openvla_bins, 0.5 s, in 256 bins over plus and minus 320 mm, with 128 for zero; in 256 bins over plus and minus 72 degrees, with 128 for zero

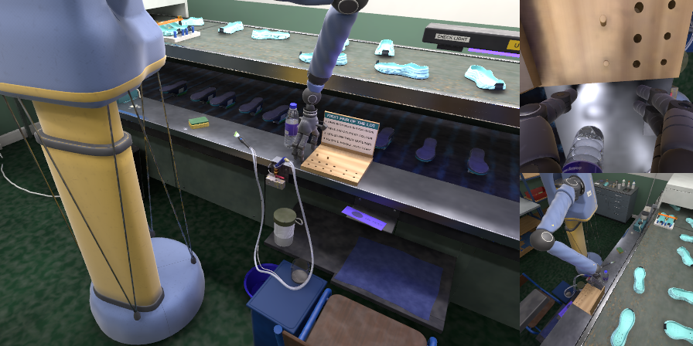R 210 -100 1586, -2 83 55, -62 43 -66, 100, tips 0 -62 177, 15 60 178, -15 60 178. Base. Camera 1562, 1 -83 -55

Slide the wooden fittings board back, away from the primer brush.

139 132 122 128 128 128 167 128 128 128 128 128 128 128 128 128 128 128 128
